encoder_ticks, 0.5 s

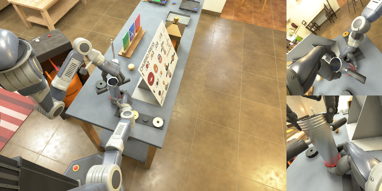R joints -39 40 -38 27 106 -24 -30, 351 341 19, -48 61 -63, 77 64 4, 60, tips 15 12 124, 23 87 128, 6 86 125, -10 43 56, -22 42 51. L joints -78 -14 120 115 46 -99 -50, 353 346 164, 1 1 -100, -89 45 0, 50, tips 15 -11 124, 24 -75 126, 6 -75 125, -10 -41 56, -22 -42 51. Torso joints 713. Base. Camera 309 -202 874, 19 50 -84, 95 -31 3
1599,2502,1619,2358,3251,1776,1705,60,15,12,124,23,87,128,6,86,125,-10,43,56,-22,42,51,1157,1891,3417,3356,2575,917,1474,50,15,-11,124,24,-75,126,6,-75,125,-10,-41,56,-22,-42,51,713,0,0,2048

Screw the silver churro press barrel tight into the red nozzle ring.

1601,2502,1618,2357,3251,1773,1705,45,17,49,115,22,79,128,6,58,117,-11,42,56,-21,41,52,999,1473,3231,3078,3049,879,1041,35,16,-34,121,23,-62,123,6,-64,122,-10,-43,56,-21,-42,51,713,0,0,2048
